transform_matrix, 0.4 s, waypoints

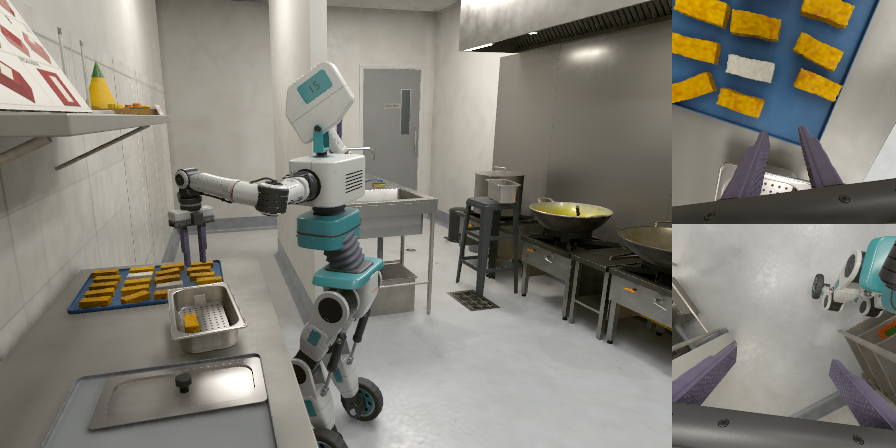R 233 -452 423, 0 0 -100, 0 100 0, 128. L 253 529 117, 0 0 -100, -35 -94 0, 40. Base. Camera -719 1566 555, 41 -88 -23, -91 -42 -1
right matrix: -1.000 0.000 0.000 0.233 0.000 1.000 0.000 -0.452 0.000 0.000 -1.000 0.423; gripper: 0.128
left matrix: 0.936 -0.353 0.000 0.253 -0.353 -0.936 -0.001 0.529 0.000 0.001 -1.000 0.117; gripper: 0.040
base: 0.000 0.000 0.000

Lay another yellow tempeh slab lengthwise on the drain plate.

left matrix: 0.991 0.136 0.003 0.290 0.136 -0.991 -0.003 0.557 0.002 0.003 -1.000 0.100
